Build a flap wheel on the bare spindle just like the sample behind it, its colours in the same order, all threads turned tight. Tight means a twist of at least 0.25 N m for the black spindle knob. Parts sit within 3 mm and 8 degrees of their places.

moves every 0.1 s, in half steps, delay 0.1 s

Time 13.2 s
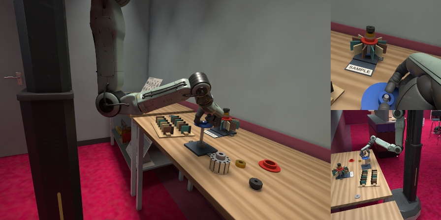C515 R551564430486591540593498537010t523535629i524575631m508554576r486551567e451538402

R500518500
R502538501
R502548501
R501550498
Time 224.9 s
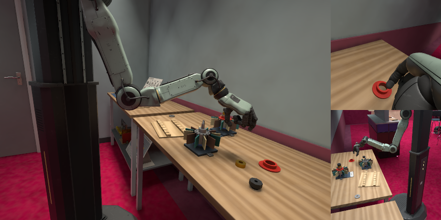C515 R592562415526594522577494437038t521517640i520596642m508552590r487548579e469532412

R549548464502494501500t501503492i501496492
R549546464500494500500
R549546464500496500500
R547546468502496501500i500500499
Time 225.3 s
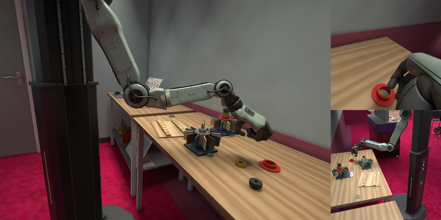C515 R603573407523594525580496440030t522522630i521590632m508552590r487548579e479528409

R546544469502494501500t501500500
R544544470501494498500t500501500
R538542472501496498500t499500500
R532538477500498500500t499500500
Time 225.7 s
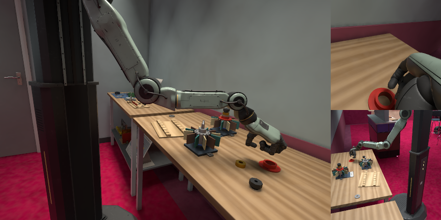C515 R613583401521594527583498444030t522522629i522590632m508552590r487548579e490522405

R524530484500498500500
R512524491
R505514496
hold
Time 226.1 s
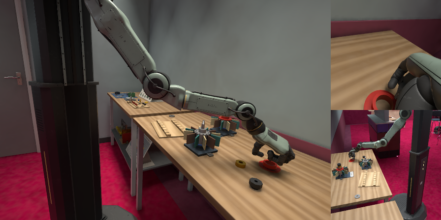C515 R618590398520594528584499445030t522522629i522590632m508552590r487548579e495517403

hold
hold
hold
R500504500
R500508500
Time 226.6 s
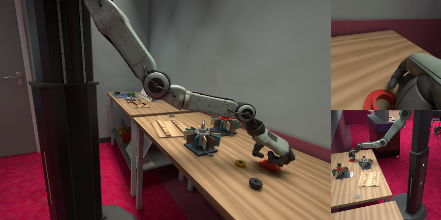C515 R618590397520594528583498445030t522522629i522590632m508552590r487548579e495517403

R501508498
R501508498
R498510499
R498510499
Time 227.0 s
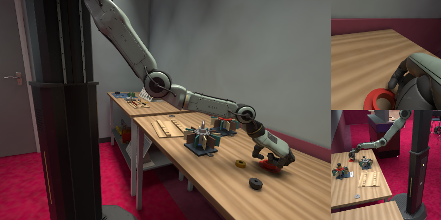C515 R618592397520594528584498445030t522522629i522590632m508552590r487548579e496517403

R500510500
R500510500
R500510500
R500510500
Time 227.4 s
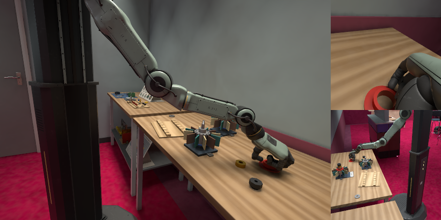C515 R618594397520594528583498445030t522522629i522591632m508552590r487548579e497516403

R500510500
R500508500
hold
hold
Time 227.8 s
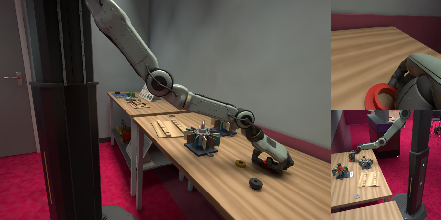C515 R618596397520594528583498445029t522523629i522590631m508552590r487548579e498515403

Rt500502500i500498499
Rt501505500i501495499
Ri500500499
Rt500500501i500501500
R499502502t499502500i500497499m500500498r500500499
Rt499505499i501491498m500499496r500500496
R500502500t500508498i502488497
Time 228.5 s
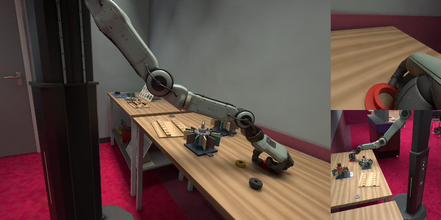C515 R618596397520594528583498445026t522525629i522589631m508552588r487549578e498516403

R500500500m500500496r500500496
R500494500t501511497i502488496m501500496r500500497
R500476500m501500496r500500497
R497454501m500500496r500501497
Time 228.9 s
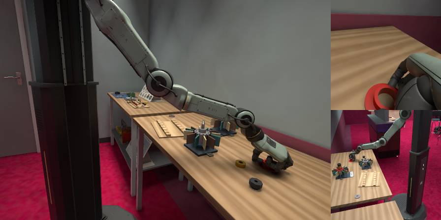C515 R618594397520594528583498445025t522525629i522588630m508552583r487549573e497517403

R491436504m500500496r500501497
R486426508
R477426512502498501500m500501497r500501497
R464432518
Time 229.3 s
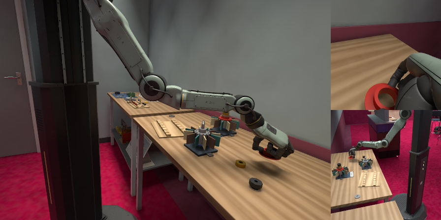C515 R614578399520594528584498445025t522525629i522588630m508552578r487550570e489522404

R450440526500498500500
R436450534500496500500m500501498r500501499
R422460540
R416470543502496501500
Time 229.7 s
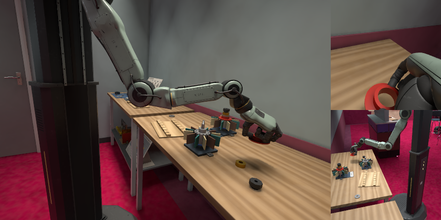C515 R600567406521594528584497446026t522525629i522588630m508554576r486551568e476529407

R413476544501494503500
R414476542
R414476542502496501500
R414476542502496501500
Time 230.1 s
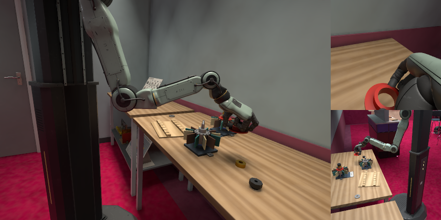C515 R581561415520594528586497449026t522525629i522588630m508554576r486551568e459535410

R415476545501496503500
R416478543501496503500
R420480540502496501500
R426484537502496501500
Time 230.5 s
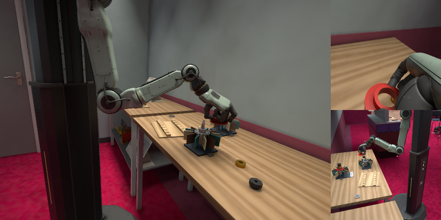C515 R562556424519594528587497451026t522525629i522588630m508554575r486551568e444538410

R434494533501496503500
R453512523501496503500
R473532514
R489544507
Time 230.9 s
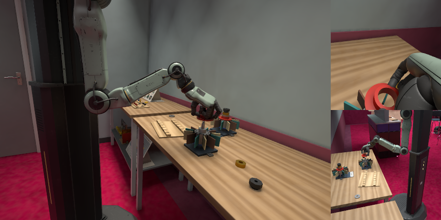C515 R551558429518594529588498452026t522525629i522588630m508554575r486551568e433538409

R496548502
R500540500
R500528500
R500512500
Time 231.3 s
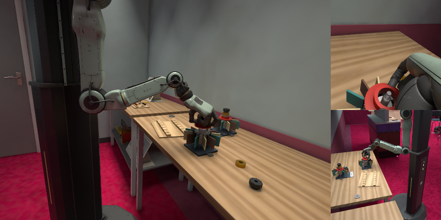C515 R551567430518594529588498453026t522525629i522588630m508554575r486551568e430538409

hold
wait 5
R501500498
R501504498502500501500
R503508499
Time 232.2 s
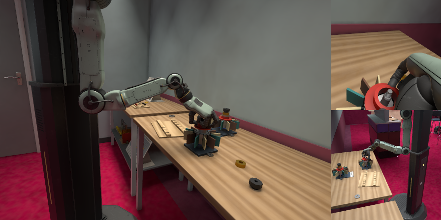C515 R551567429517594529588499453026t522525629i522588630m508554575r486551568e430538409

R503510499
R500510500499500502500i501490497
R498512499
R498516499
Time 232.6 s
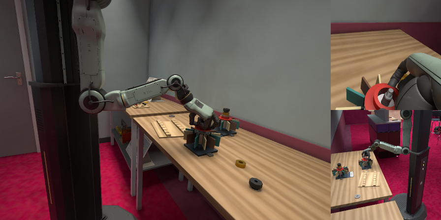C515 R551569429517594530588499453026t523525629i522588630m508554575r486551568e431538409

R500500500500500500500
hold
hold
hold
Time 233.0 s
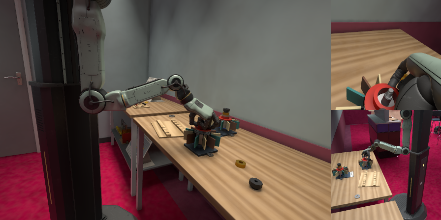C515 R551569429516594530588500453026t523525629i522587630m508554575r486551568e431538409

R498498499
hold
R500498500
R500494500
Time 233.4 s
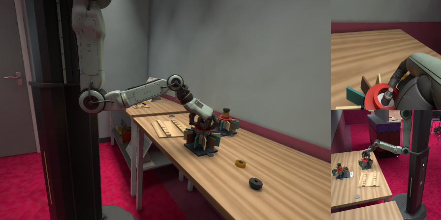C515 R551569429517594530588499453026t522525629i522588630m508554575r486551568e431538409

R500492500
hold
hold
hold
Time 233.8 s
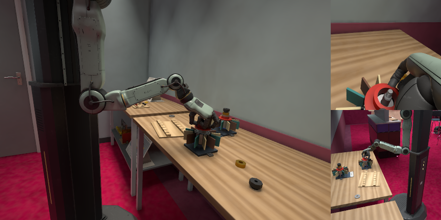C515 R551568429517594530588499453026t522525629i522588630m508554575r486551568e431538409

hold
R498502499503500499500
R498506499505500499500
R498510499
R500510500
R500510500
